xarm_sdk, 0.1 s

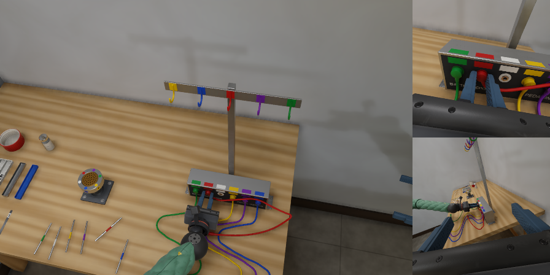R 657 -74 1092, 39 91 -13, 92 -40 -5, 110. L 784 468 827, 95 -16 -26, -18 -98 -8, 19. Camera 206 385 2044, 56 6 -82, 3 -100 -6
right.set_servo_cartesian([657.4, -74.3, 1092.1, -160.2, -82.3, 46.8])
right.set_gripper_position(850)
left.set_servo_cartesian([784.1, 467.7, 827.2, -162.9, -74.2, -27.1])
left.set_gripper_position(144)

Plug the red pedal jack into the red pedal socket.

right.set_servo_cartesian([656.9, -73.5, 1092.4, -160.4, -82.4, 47.0])
left.set_servo_cartesian([781.6, 468.5, 826.2, -163.2, -74.2, -26.8])
left.set_gripper_position(0)
